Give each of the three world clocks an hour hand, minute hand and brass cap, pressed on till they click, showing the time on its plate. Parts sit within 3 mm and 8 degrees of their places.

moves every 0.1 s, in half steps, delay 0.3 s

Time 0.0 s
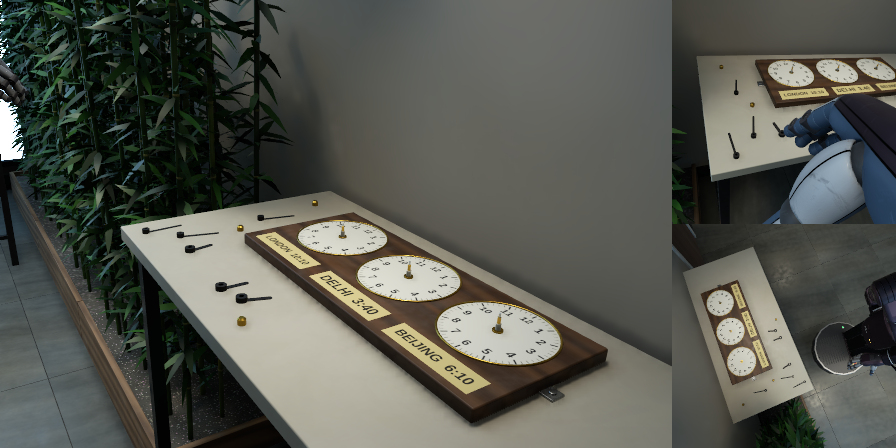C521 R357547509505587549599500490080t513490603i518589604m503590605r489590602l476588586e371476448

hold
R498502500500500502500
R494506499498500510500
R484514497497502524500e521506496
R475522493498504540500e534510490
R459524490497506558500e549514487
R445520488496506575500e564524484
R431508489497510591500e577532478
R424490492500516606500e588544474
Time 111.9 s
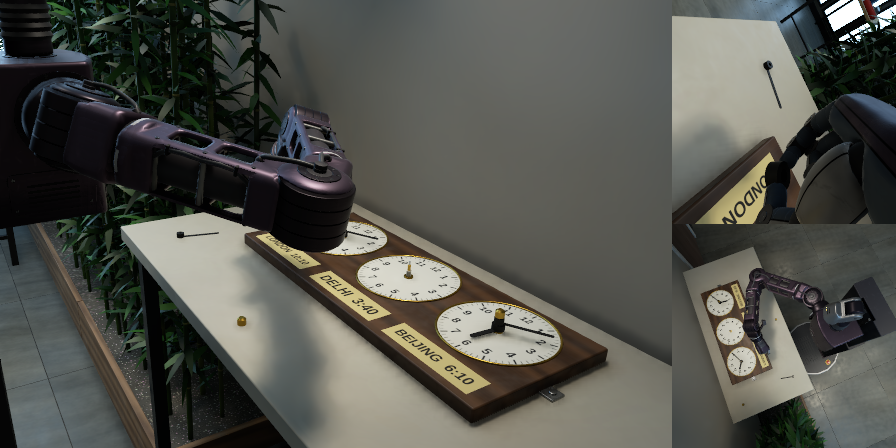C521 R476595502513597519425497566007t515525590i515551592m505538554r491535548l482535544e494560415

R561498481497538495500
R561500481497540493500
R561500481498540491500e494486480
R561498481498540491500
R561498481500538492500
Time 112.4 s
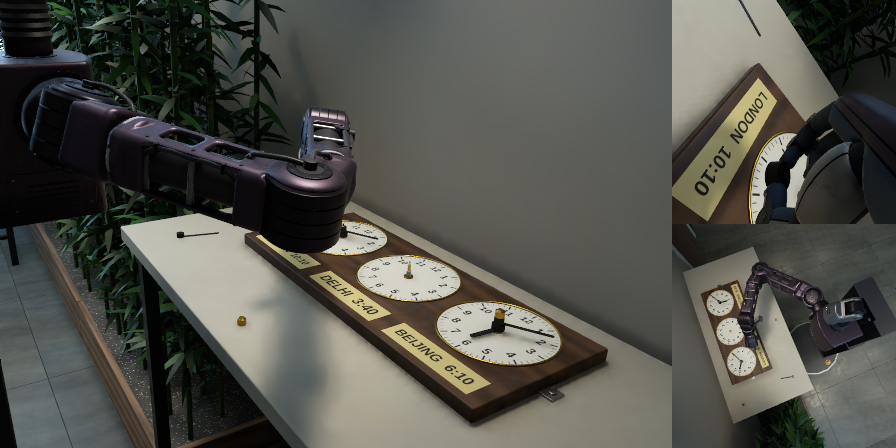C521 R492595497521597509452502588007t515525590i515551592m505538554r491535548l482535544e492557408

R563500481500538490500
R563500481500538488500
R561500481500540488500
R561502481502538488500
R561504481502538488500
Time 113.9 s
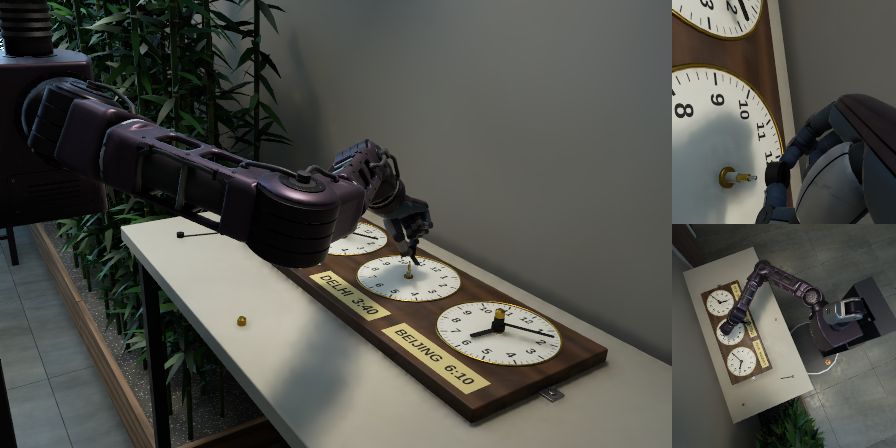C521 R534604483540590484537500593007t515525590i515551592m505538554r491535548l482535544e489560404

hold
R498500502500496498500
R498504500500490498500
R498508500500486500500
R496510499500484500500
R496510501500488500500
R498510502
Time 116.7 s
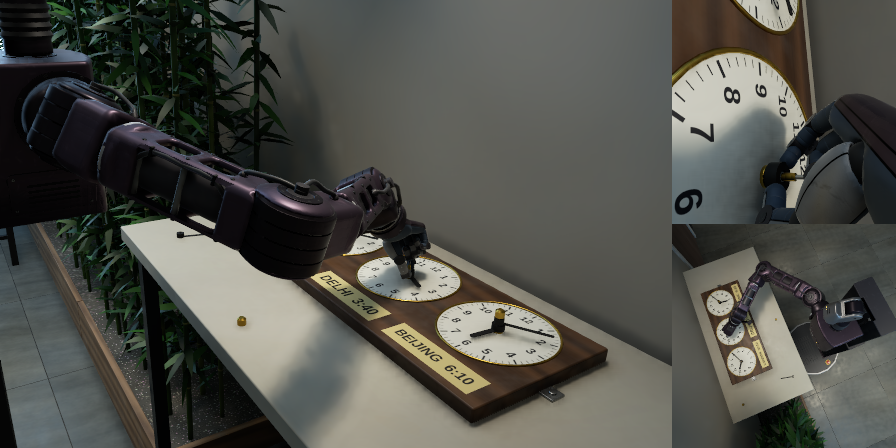C521 R534613483542590489527500596008t515524591i515552592m505538554r491535548l482535544e488563403

R496496499m500499506r501498503l501498503
R496492497501500506500m500499506r500499505l500499505
R501488496505498515500m500500505
R502486498510498524500l500500502
R502490500511498527500i499500500r500500502l501500501
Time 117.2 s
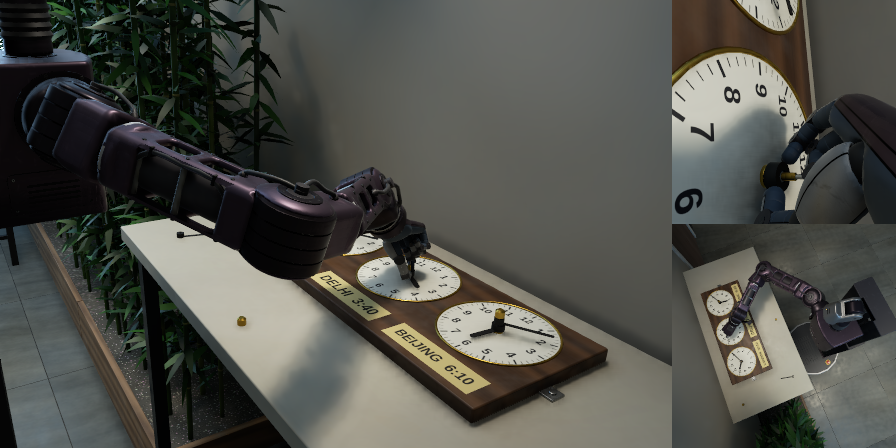C521 R534612482542590489527500596011t515522591i515556592m505536557r492534550l482533545e488563403

R500496500511500527500e504488501
R500498500511500527500l500500501
R500496500508500520500r500500501l500500501
R498498502504498511500
hold
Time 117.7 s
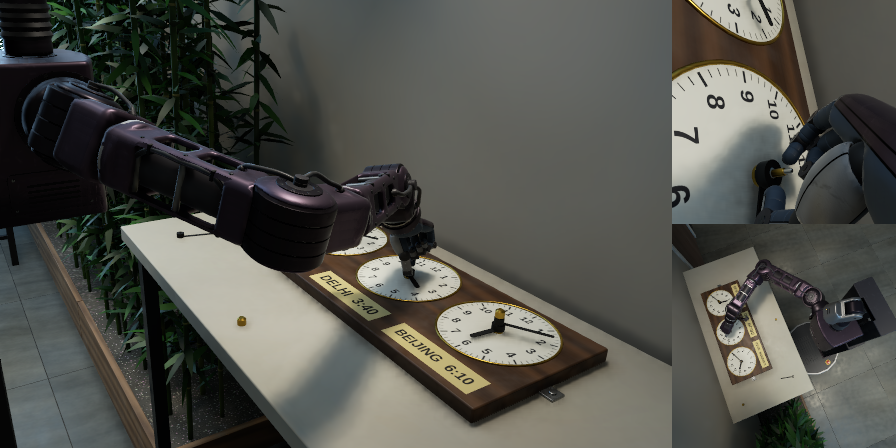C521 R534611482525597496526498597011t515523591i514556592m505536562r491534554l482533549e489560403

R498500502500500500500
hold
hold
Rt500505500i501495500
hold
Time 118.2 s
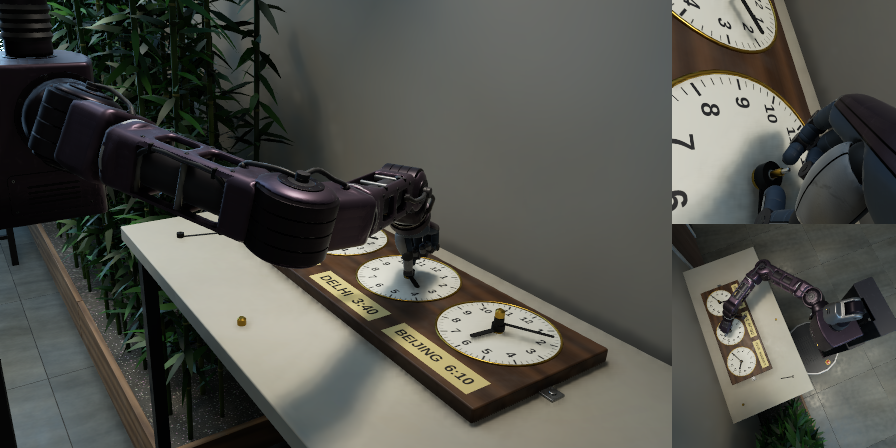C521 R534611482515599500526496597011t515523591i514556592m505536562r491534555l482533550e489560403

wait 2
Rt500500499
Ri500497499r500500499l500500499
Rt500501500i500499500r501500500l501500500
Rt500501500i500497499r500500499
Ri500501500r500500501
hold
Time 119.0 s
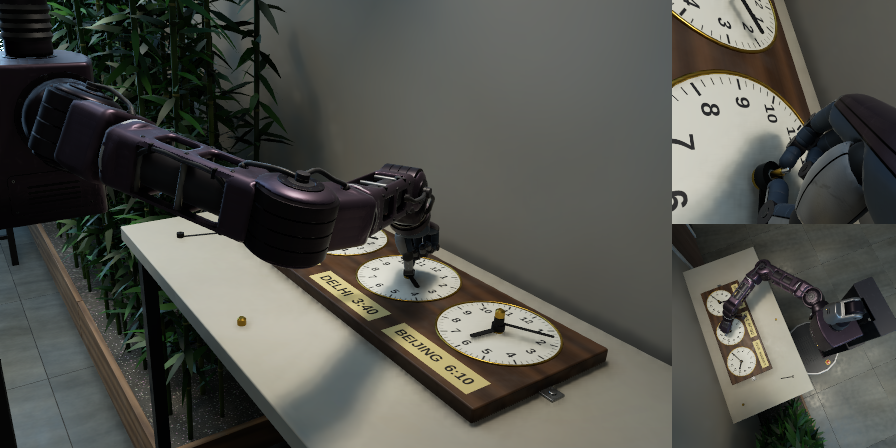C521 R534611482515599500526496597003t515527590i515550592m505536562r491534555l482533550e489560403

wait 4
R498500502
R498504502
R498510502
R498512500
R498514500
R498514500
Rt500502500i500498500m500500499r500500498l500500499
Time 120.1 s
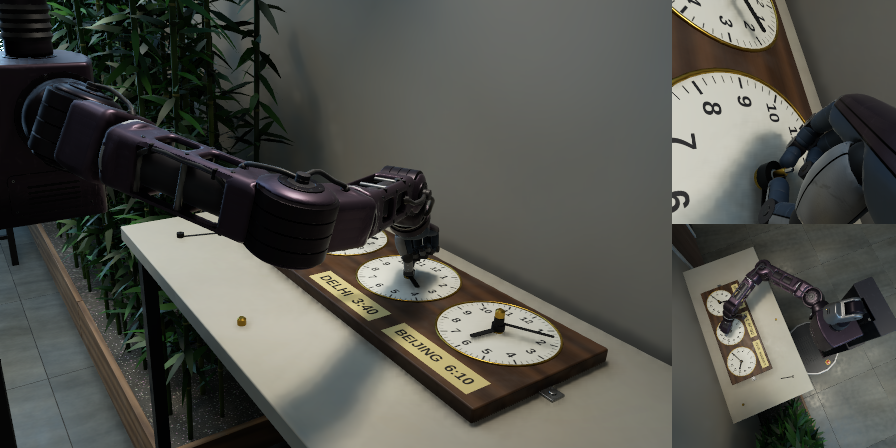C521 R534611482516599500526496597002t515529590i515550591m505536562r492534556l483533550e489560403

Rm500500497l500500498
Rr500500497
Rm500500497l500500498
R498514502i500500501m500500497r500500498l500500498
R498520500
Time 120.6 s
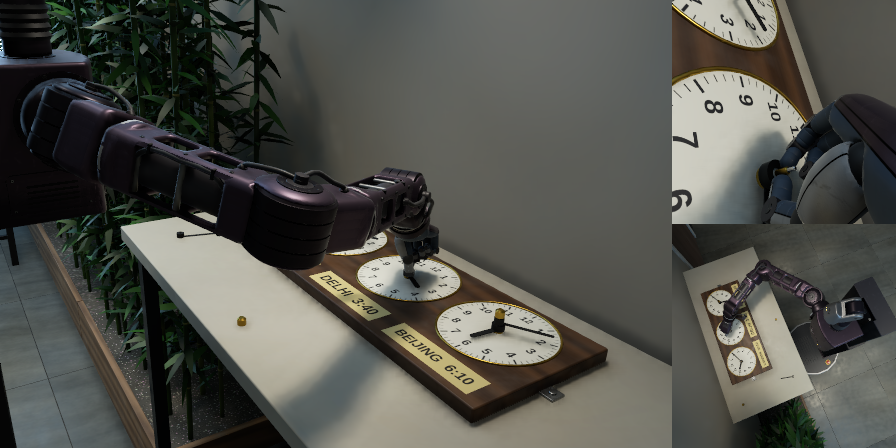C521 R534612482516599500526496597000t514531588i516548589m505536560r492534554l482533549e489560403

R498524500t501500501r500500498l500501498
R498530500
R498532500
hold
Rm500501499r500501499
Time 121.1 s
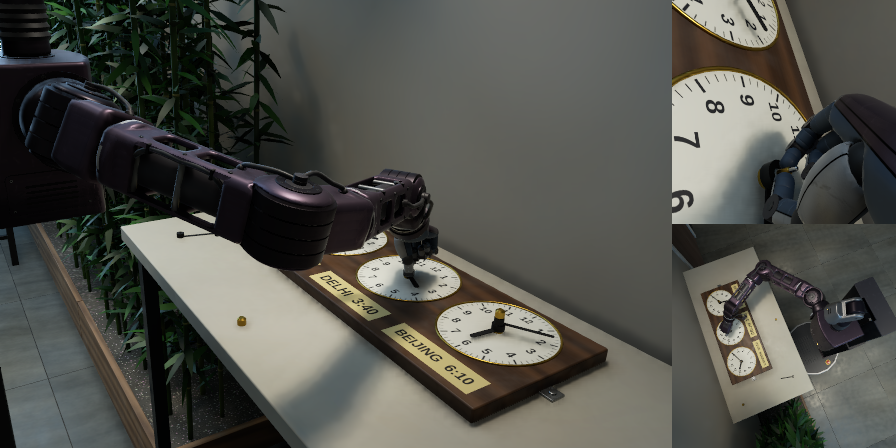C521 R534612482516599501526495596000t514532587i516547588m505536557r492534551l482534546e489561404

hold
hold
R500520500t501500502i500500502
R500510500t500500501i500499500m500499501r500499500
R498490502t500498500i500502500
R497466504500498500500t499495500i499504500
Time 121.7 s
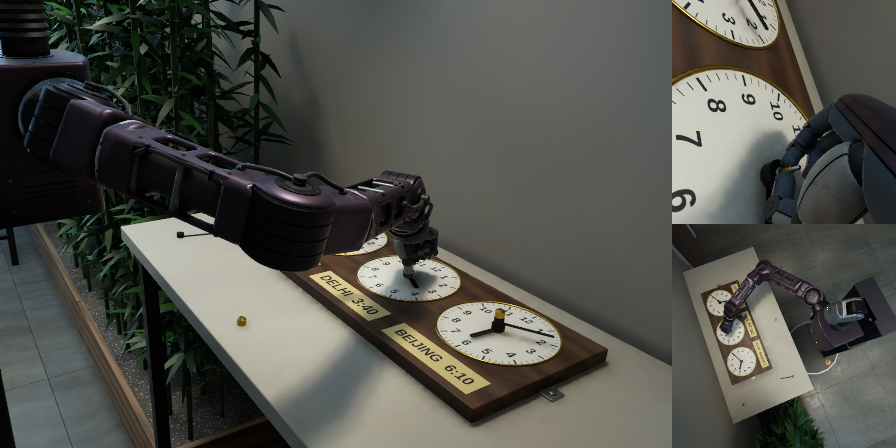C521 R534613482516599501526495596000t514532586i516547587m505537556r492535550l482534545e489561404

R494438509505494495500t500492502i499507501m500500501r500500501l500500501
R491426517508490489500t500493503i499506503m500500503r500500503l500499502
R485434528513484484500t500494503i499505503m500500504r500500503l501498502
R483448537516478481500i499503503m500500504r500500503l501499502
R480470543516472479500t500498501r500500503
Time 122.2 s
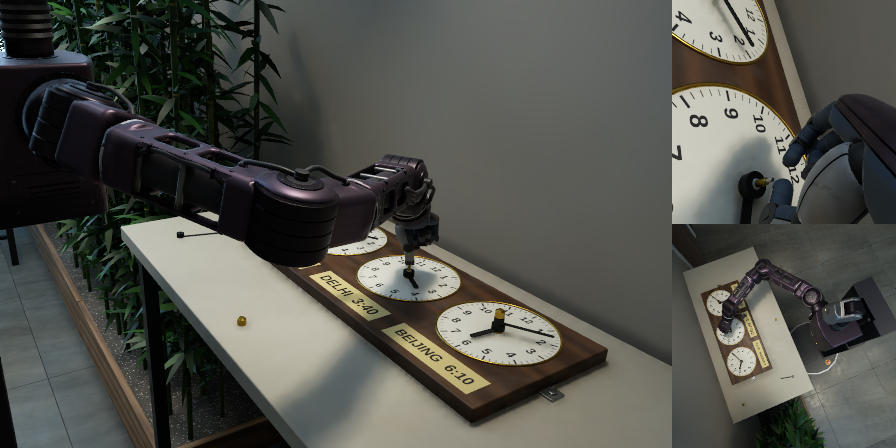C521 R534605483517598502523494597006t514526587i515553588m505536557r492534550l482534546e489559403

R476484550515470476500i500501501m500500502l500500501
R473496556508468477500i500501500l500500501e508506520
R472498562504468476500l500500501
R473500566500466480500l500500501
R470502570495464483500
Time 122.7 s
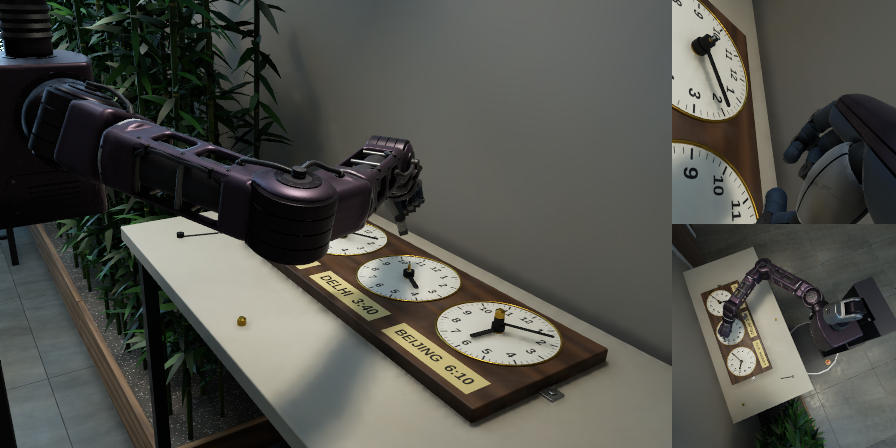C521 R530595494532593520499479598012t514522590i514557592m505536562r492534555l482532548e489558403

R470500572490464486500
R470500574486464487500
R472498574486464489500
R471498576485462491500
R472498574489462494500
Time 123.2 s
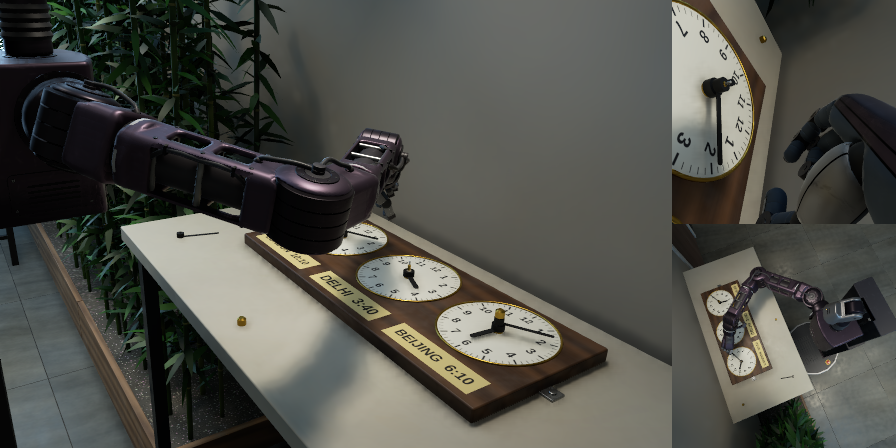C521 R523595511539588528467485593013t514522590i514558591m505536562r492534555l482532550e493560414

R470500572491462494500
R473498566495464493500
R475498556500470492500
R482500539501480492500e499496538
R487500524501486494500
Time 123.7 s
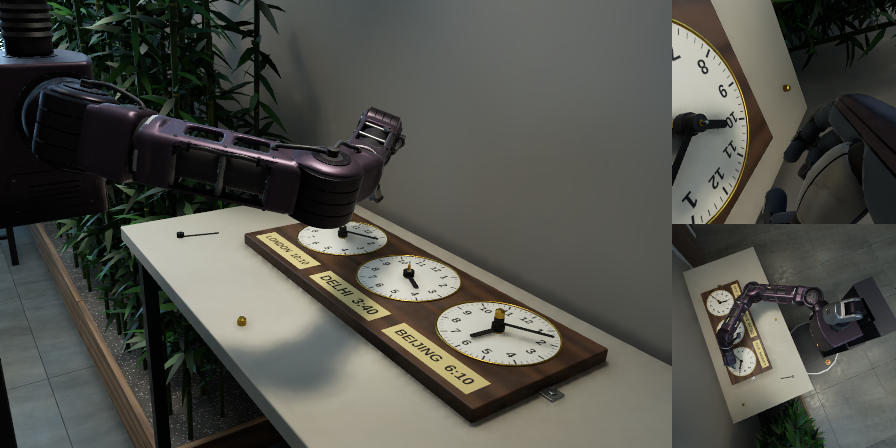C521 R516595530535588531437497578013t514522590i514558591m505536562r492534555l482532550e497561435

R494498511
hold
hold
hold
B501499503
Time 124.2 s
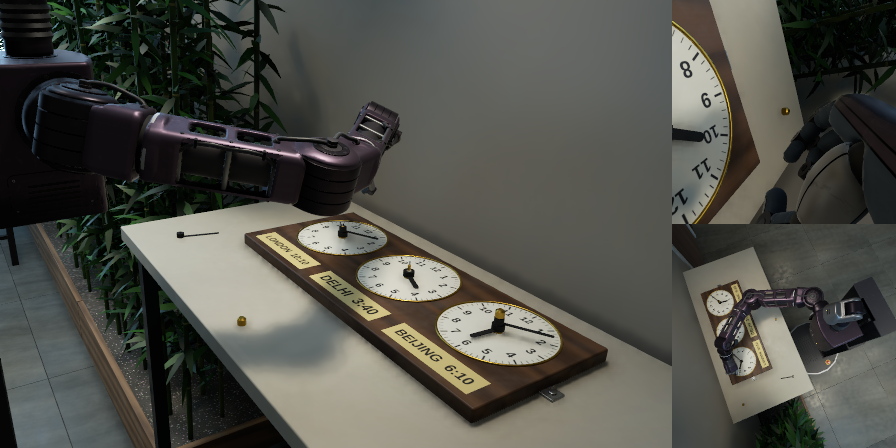C521 R513595538534587537427500568013t514522590i514558591m505536562r492534555l482532550e496560446

B502495513
R498500502 B505488529
B507482544
B510477556
B512473566
B514471573
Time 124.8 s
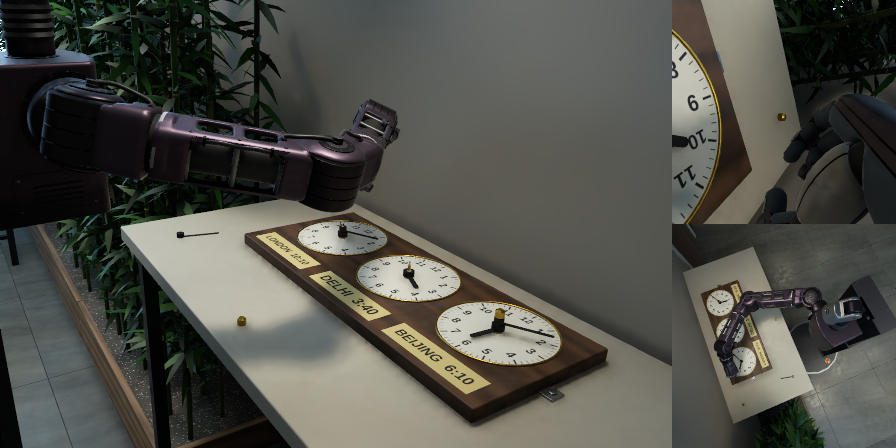C521 R511595543532587538423500564013t514522590i514558591m505536562r492534555l482532550e499560449

B514470577
B514470576
B514471573
B512474566
B510478556
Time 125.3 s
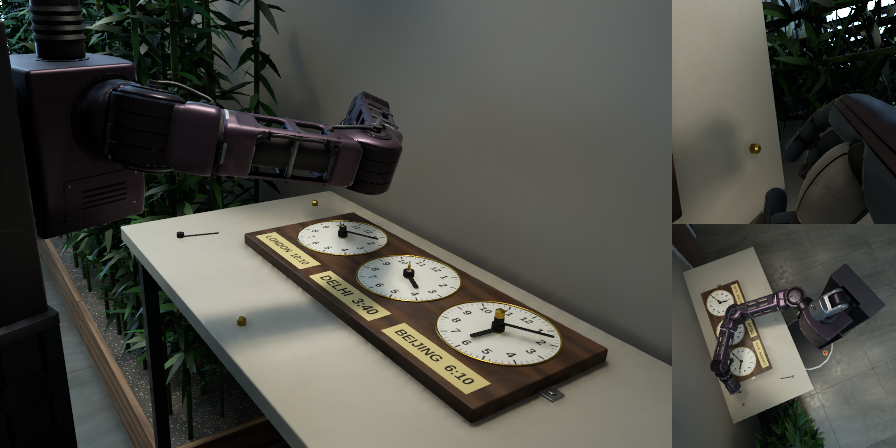C521 R501595564521587545410500543013t514522590i514558591m505536562r492534555l482532550e512560469

B508482544
B505488530
B502494514
hold
hold
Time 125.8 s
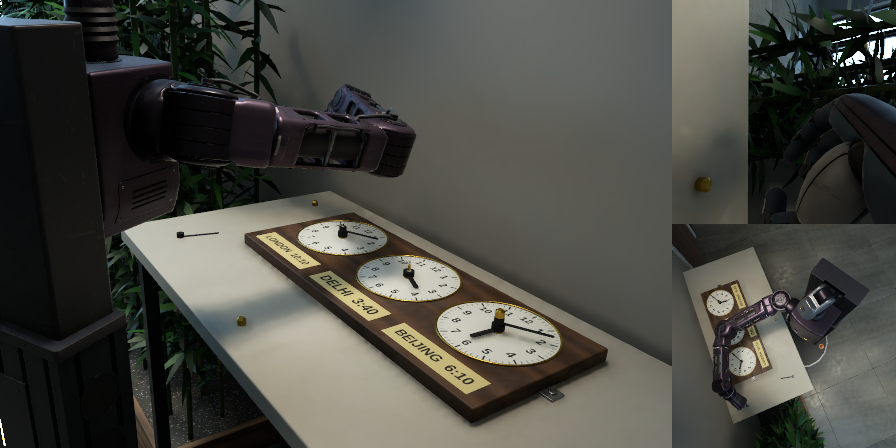C521 R489595580512587549403500524013t514522590i514558591m505536562r492534555l482532550e519560490

hold
hold
R500504500
R500510500
R500518502
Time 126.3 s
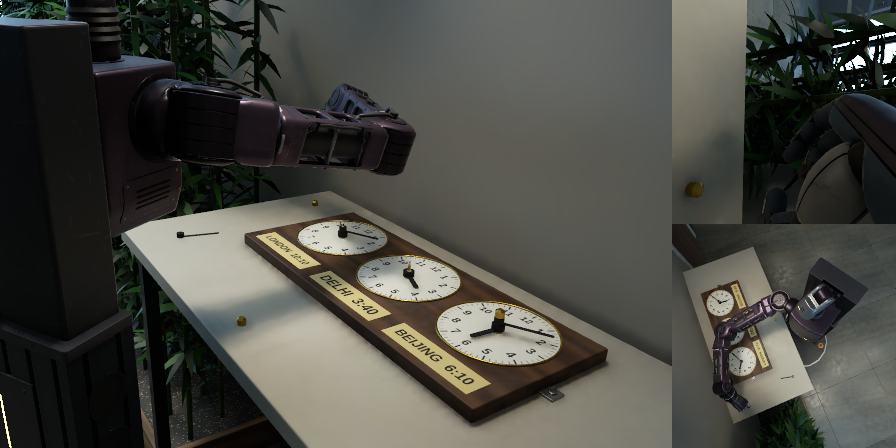C521 R488595581511587549403500522013t514522590i514558591m505536562r492534555l482532550e519560493

R500528502500502500500
R500538502
R498544500
R498540500
R496534499
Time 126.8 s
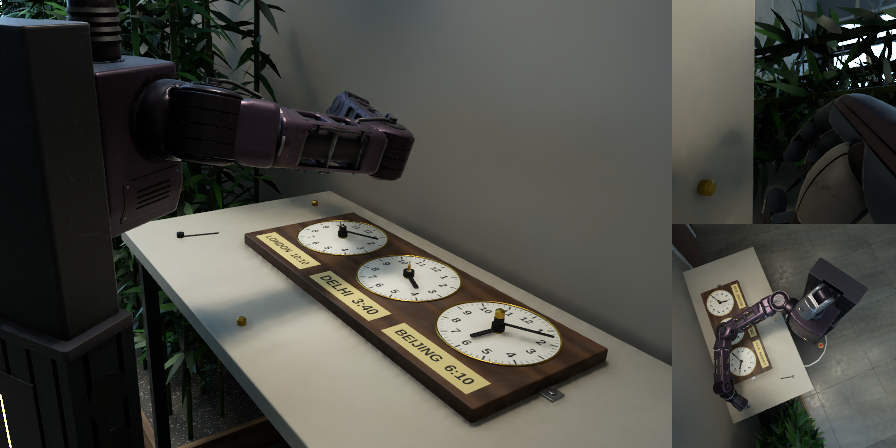C521 R489600581511587548403500523013t514522590i514558591m505536562r492534555l482532550e519562493

R496524499
R496516497
R498506498
hold
hold
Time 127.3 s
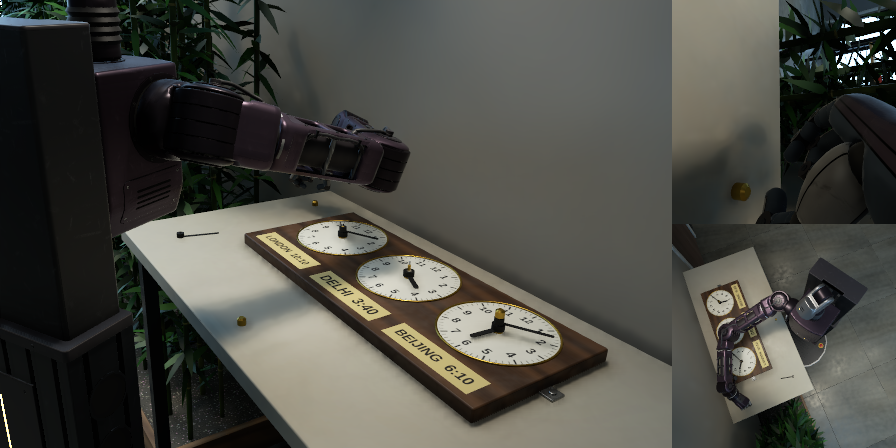C521 R489609581511587548403500523013t514522590i514558591m505536562r492534555l482532550e517567492

R499508504
R500518510
R501530516
R503536519
R503534517
R502524513
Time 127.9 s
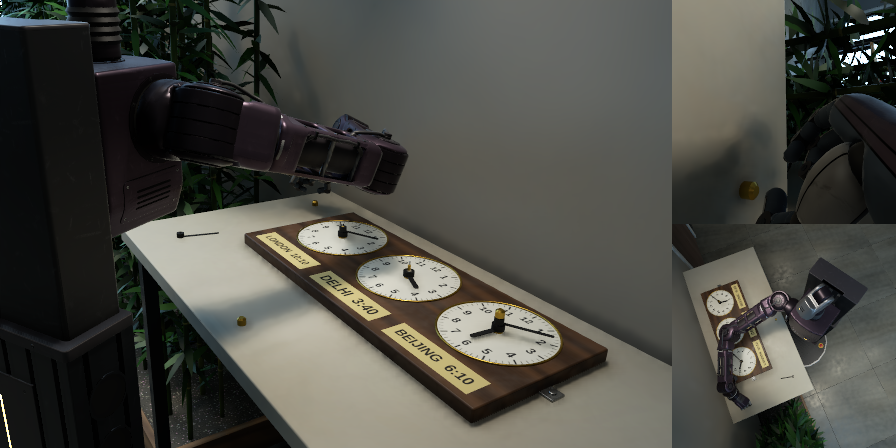C521 R489611582511587548403500523013t514522590i514558591m505536562r492534555l482532550e516569493

R499516508
R499510506500498498500
hold
hold
hold
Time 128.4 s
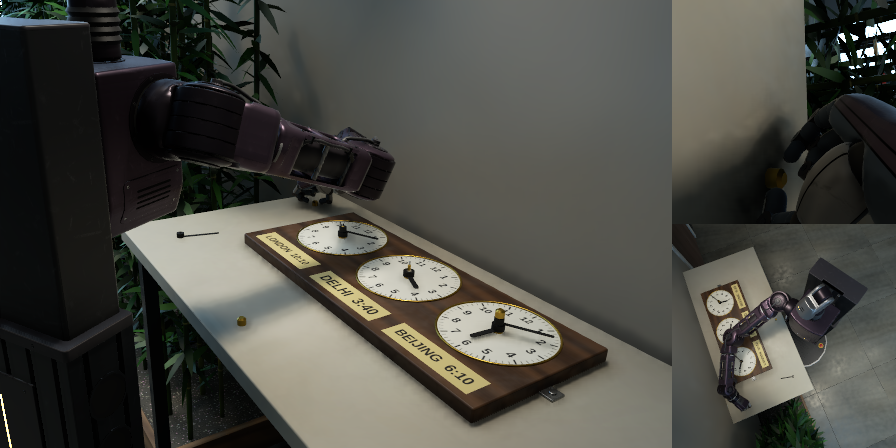C521 R490619586511587548403500523013t514522590i514558591m505536562r492534555l482532550e512572497

Rt501504500i501495500
hold
Ri500495500
Rt500502500i500495500
Ri500495500
Rt500497500i501495500
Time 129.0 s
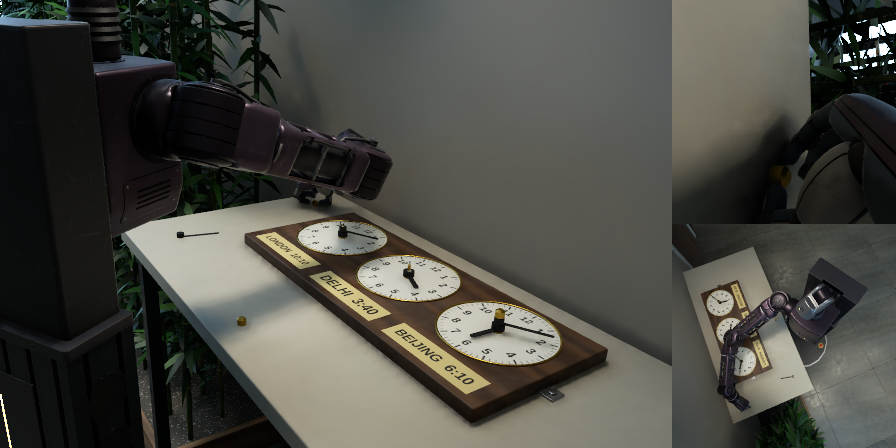C521 R490619587512587549403500522008t514524590i515554591m505536562r492534555l482532550e511573497

Rt500499500i500499500
Rt500503499i500498499m500500499r500500499l500501499
Rt500505498i500498498m500500497r500500497l500500498
Rt501505498i501497498l501500498
Rt501504499m500500497r500500497l501500498
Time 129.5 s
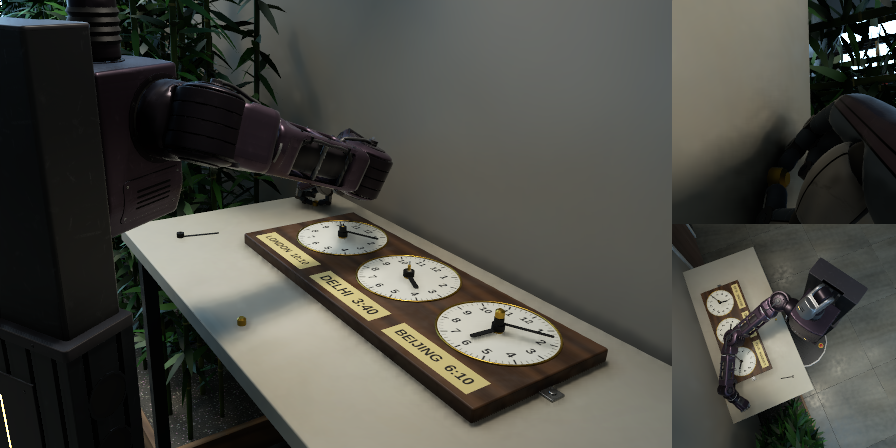C521 R490619587512587549403500522006t514524590i515549592m505536562r492534555l482532550e511572497

Rt500502500i500498500m500500497
Rl500501499
Rr499501499
hold
R498498500
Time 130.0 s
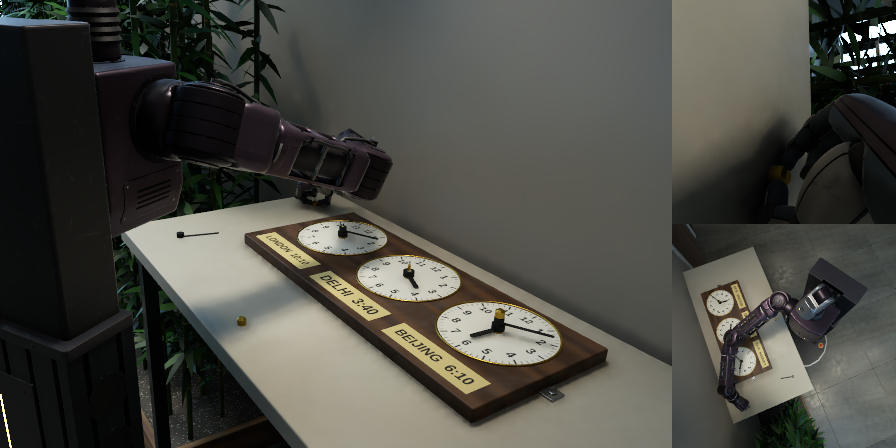C521 R490619587512587549403500522004t515526590i516549591m505536558r492534552l483533547e511573497

R498492500
R498482500
R499464494500502500500
R501450484e528472483
R507434463500506500500e546464464
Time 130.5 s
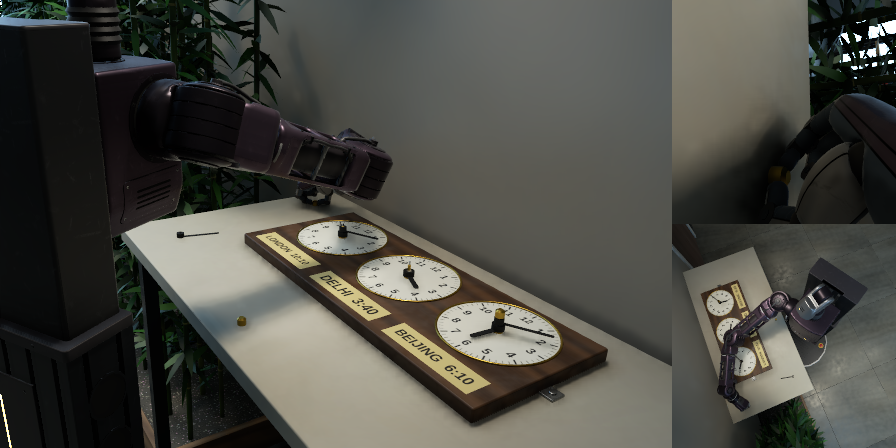C521 R490619587512587549403500522004t514526590i515549592m505536557r491534551l482534546e511572497

R511428443500508500500e556462443
R517428420500512500500e564462423
R520440404500514502500
R524454395500516502500t501503499i501496498
R525468391498516500500t501504499l500500499
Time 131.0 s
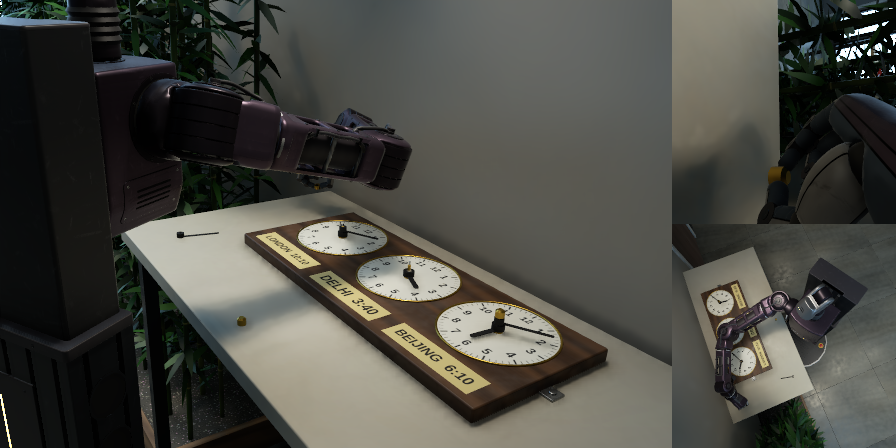C521 R492606580514587548403501526004t514526590i515549592m505536557r491534551l482534546e520565490

R525486389498516500500i501495498m500501499r500501499
R526498387500518500500t501505499m500501498r500501498
R526512387500518500500l500501499
R525524391500516500500l500501499
R520532408500514500500i501495497m500500499
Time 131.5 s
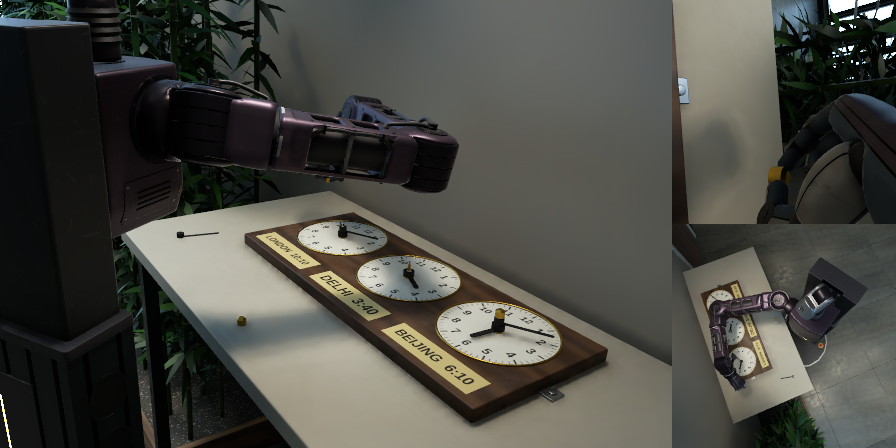C521 R498595554520587546408501539003t515527590i516549592m505537557r491535550l482534546e533559465

R516534428500510500500
R508528457498506500500
R504520478t500504498i500496498r500500499
R499510494t500503499i500497499m500500501r501500500
R498504498r500500501l501499501
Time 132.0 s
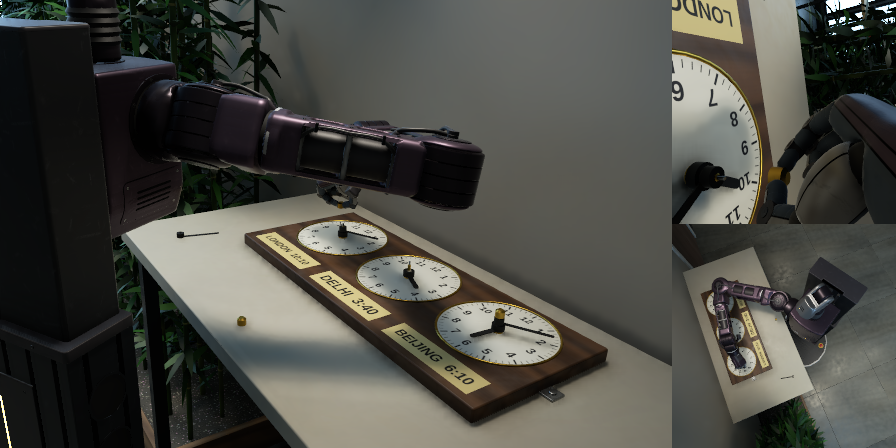C521 R505601529526586544414500551003t515527591i516548592m505537555r491535549l482535544e535556438

Rm500500502
hold
hold
R500500502495500503500
R500502502490500508500
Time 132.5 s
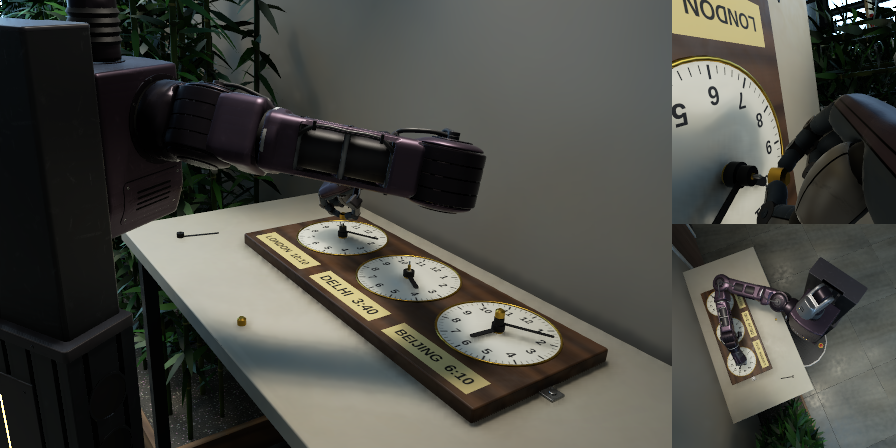C521 R506604526526587543415500552004t515527591i515549592m505537556r492535550l482534545e534555435

R500504502486500510500
R498508502486500508500
R498508502491500504500
R498510500
R500510500
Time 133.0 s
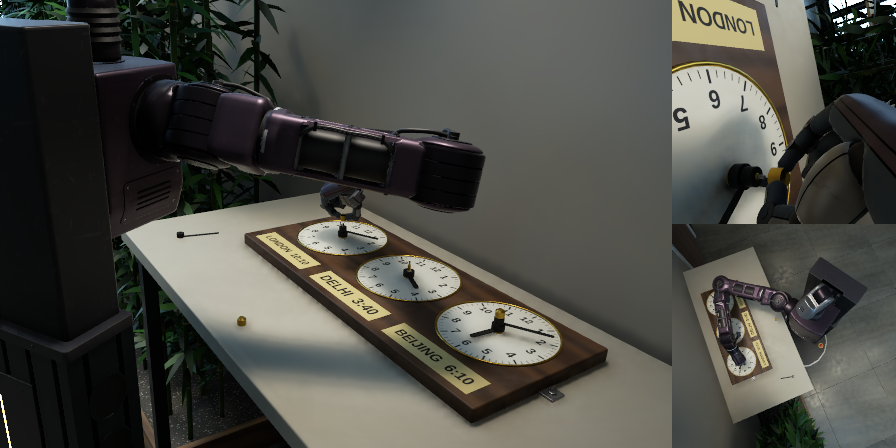C521 R506605526522591536415500552004t515527591i515549592m505537556r492535550l482534545e535556436

R498508500
R498506502
hold
hold
hold
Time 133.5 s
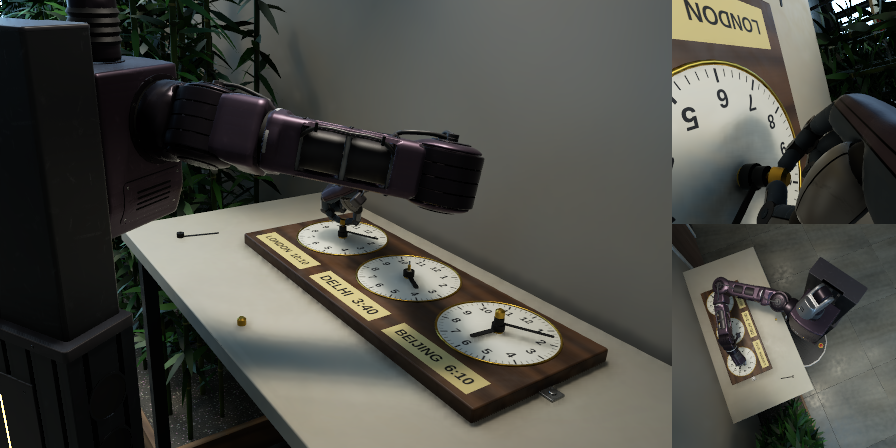C521 R506607526520592534415500552004t515527591i515549592m505537556r492535550l482534545e535557438

hold
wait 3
Rt500501499i500498499
Rt499500500i500499500
Rt500498500i500502500
Rt500496500i500504500
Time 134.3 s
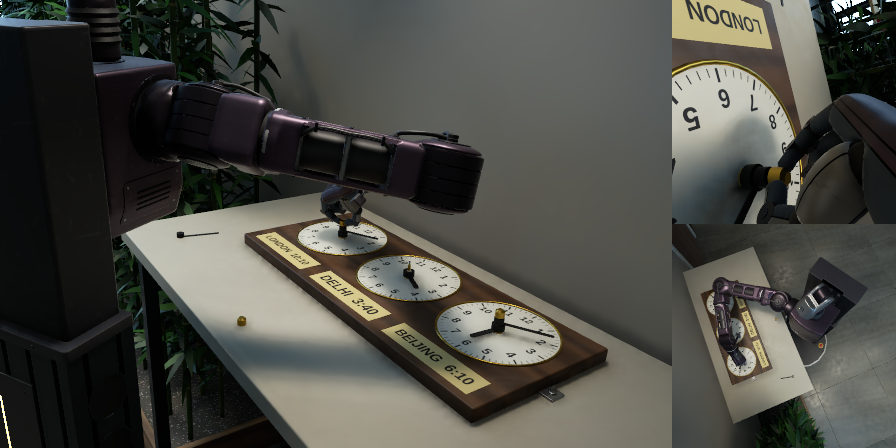C521 R506608526521592534415500552003t515527591i515549592m505537556r492535550l482534545e535557438

Rt500495500i499505499
R498500502t500498500i499505500r500500501
Rt500501500m500499503r500499502l500500501
Ri500501500m500499504r500498503l500500503
Rm500500504r500498503
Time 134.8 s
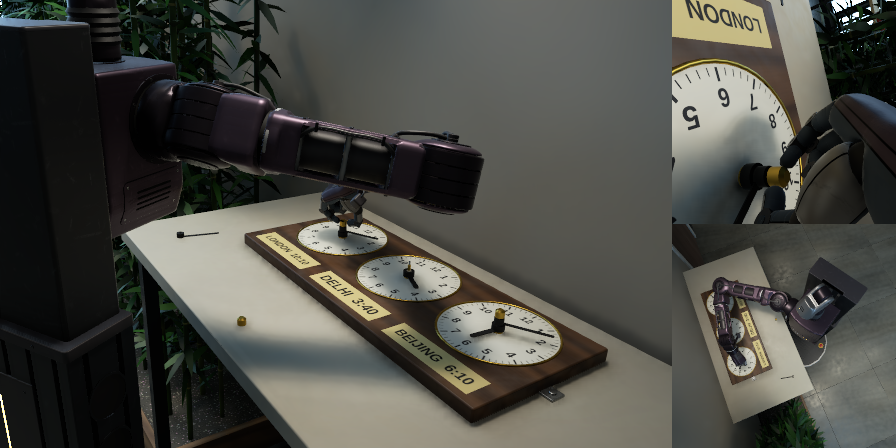C521 R506608526521592534415500552011t515522591i515553592m505537556r492535550l482534545e535557438

R498496500m500500503l500500502
R498490500r500500502
R498480500l500500501
R505478497
R518486491r500501501
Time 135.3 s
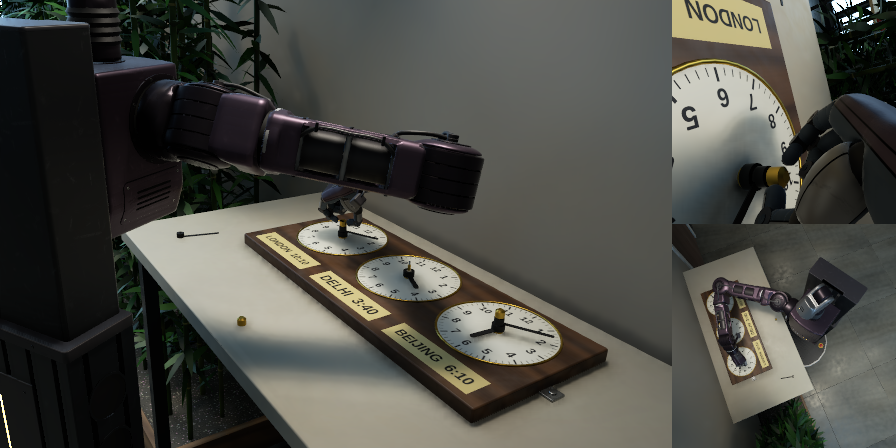C521 R506607526521592534415500552010t515523591i515555592m505536561r492533554l482534548e535557438

R520494490
hold
R500500498l500499501
hold
hold
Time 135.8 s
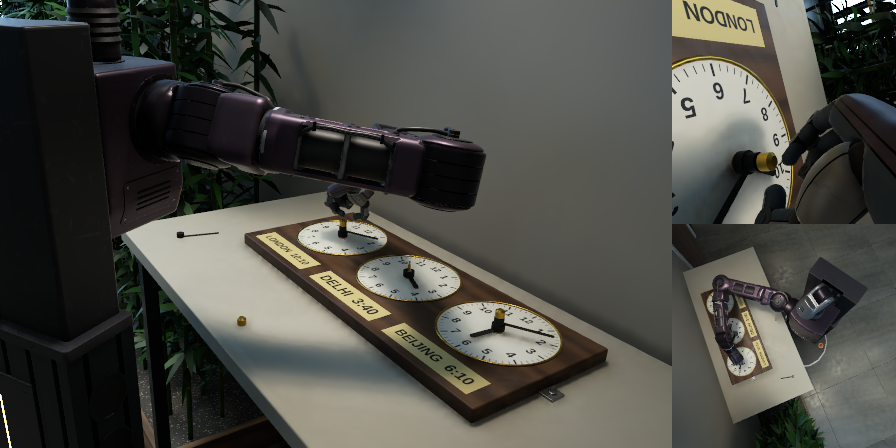C521 R509604524521592534415500552009t515524591i515555592m505536562r492534555l482534549e535555436

R498504500
R498510500
R498514500
R498514500
R498518500
R498522498
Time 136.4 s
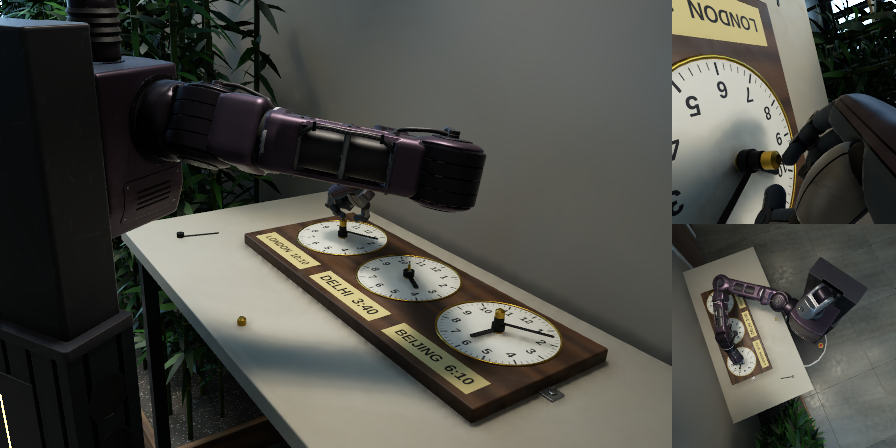C521 R509605524521592534415500552009t515524591i515555592m505536562r492534555l482533550e534555436

R498526498i500502503
R500528498i499503504
hold
R501526496i499504506
hold
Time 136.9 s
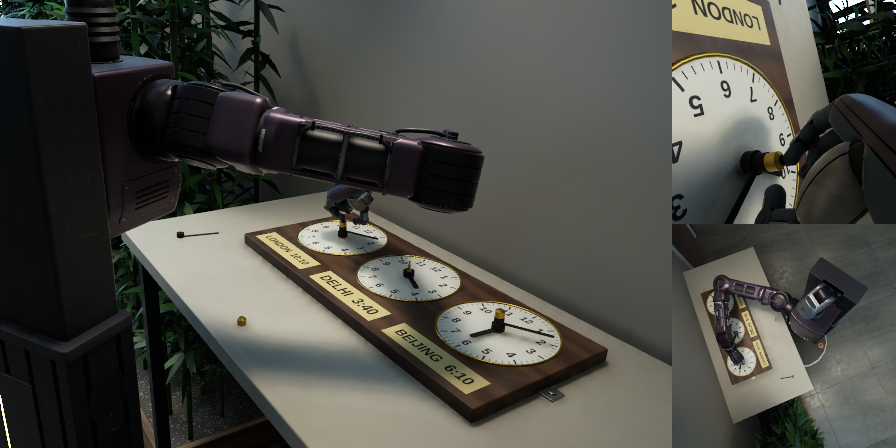C521 R509606524520591535415499552008t515524591i515553588m505536562r492534555l482533550e534556436

Ri499505507
Ri498506508
R501522496t499497500i498510508
R500516498i497511508e502494502
R496502499496496499500i498512508
R488480500496492499500i498513507
R473464503496484499500i498513506
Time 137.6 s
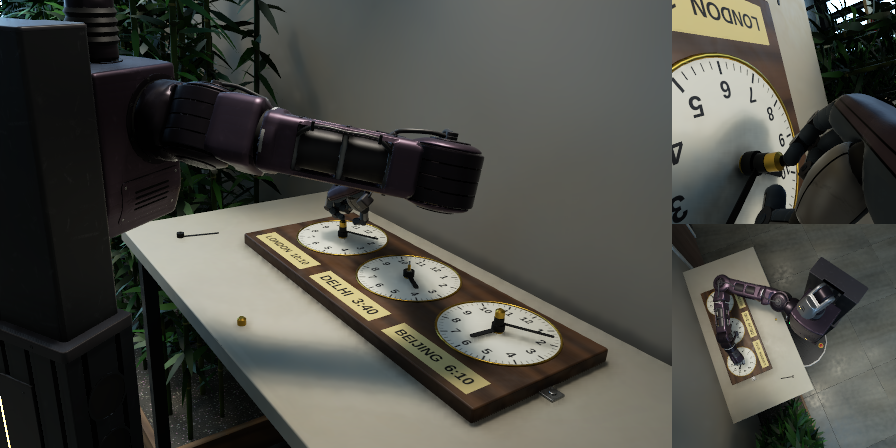C521 R509606524520591536415498552008t515524591i515553589m505536562r492534555l482533550e534556435

R460450507498474500500i499503500
R450454507498468502500i501494496
R444468506500462500500i501492495
R440484505500460498500i501495497
R438494505501460494500
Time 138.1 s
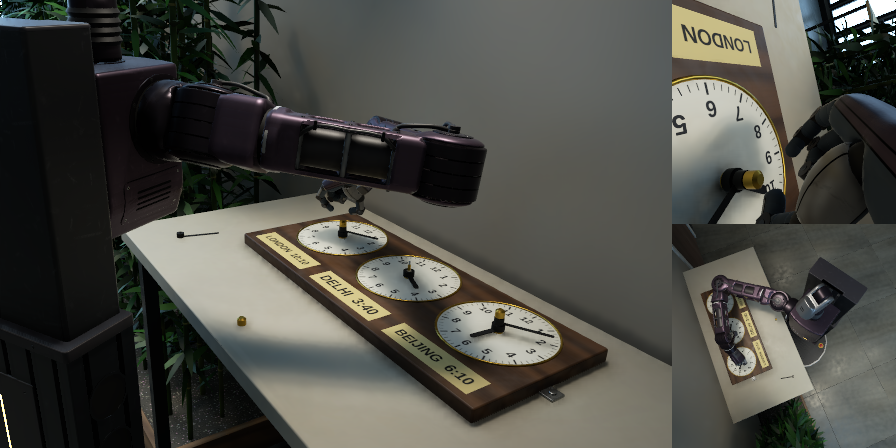C521 R504600524516592535410499543018t514521591i513566596m505536562r492534555l482533550e535554438

R436498506502462490500
R436500504504462489500
R436500504503462486500
R438500505503464484500
R436500506501464482500
